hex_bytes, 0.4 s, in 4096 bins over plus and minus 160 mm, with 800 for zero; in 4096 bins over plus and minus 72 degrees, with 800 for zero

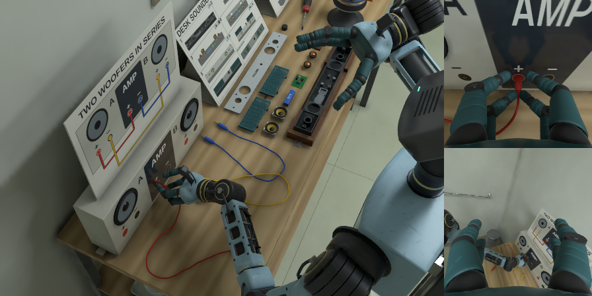R 176 648 637, -86 24 -45, -50 -34 79, 112, tips 19 -66 131, 19 66 131, -19 66 131, -19 -66 131. L -168 1193 731, -80 45 40, 44 0 90, 22, tips 19 19 131, 19 -19 131, -19 -8 130, -19 9 130. Base. Camera 1266, -1 81 58, 100 1 0

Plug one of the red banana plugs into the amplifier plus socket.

8027FB7FC8008008000008008008008008008008008008008008008007FF8037FD800800800CEB8008008008008008008007008498008F08447FC800800
